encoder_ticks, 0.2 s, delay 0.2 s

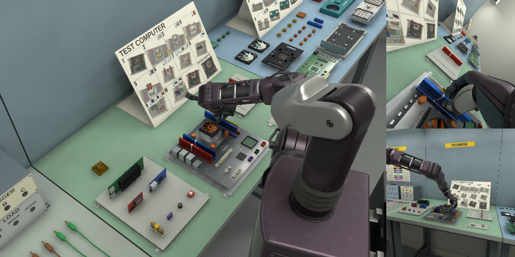R joints 5 74 -28 77 42 -79 117, 312 -603 60, 0 0 -100, -35 -94 0, 3, tips 13 31 104, 20 46 105, 5 46 105, -9 36 47, -18 35 43. Torso joints 798. Base. Camera 126 384 1043, 19 -67 -72, -96 -28 0
2109,2889,1726,2925,2523,1153,3380,3,13,31,104,20,46,105,5,46,105,-9,36,47,-18,35,43,798,0,0,2048

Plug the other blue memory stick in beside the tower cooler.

2106,2879,1722,2911,2513,1171,3372,0,14,43,100,19,41,104,5,39,101,-9,36,46,-18,34,43,798,0,0,2048
